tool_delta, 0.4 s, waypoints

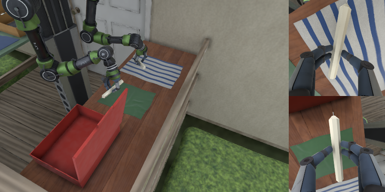R -175 827 822, -19 98 -4, -80 -13 59, 19, tips 0 -18 145, 12 17 146, -12 17 146. L -3 904 1208, -10 99 11, 83 2 55, 19, tips 0 18 144, 12 -17 146, -12 -19 146. Base. Camera 973, 3 73 68, 100 -4 0

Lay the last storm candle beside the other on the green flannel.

R451453531502502490485t500512496i500491497m500490497 L448467494498503545485t500489496i500509497m500511496 B500500500
